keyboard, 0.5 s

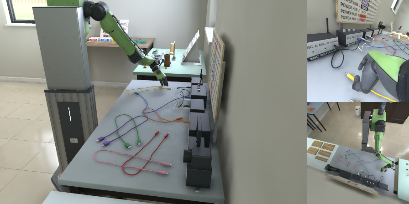R 98 630 1716, 38 92 5, 23 -4 -97, 10, tips 17 29 107, 18 65 107, 7 43 74, -10 40 66. Base. Camera 663, 0 41 91, 100 0 0

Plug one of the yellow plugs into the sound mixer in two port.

> f4 w2 e1
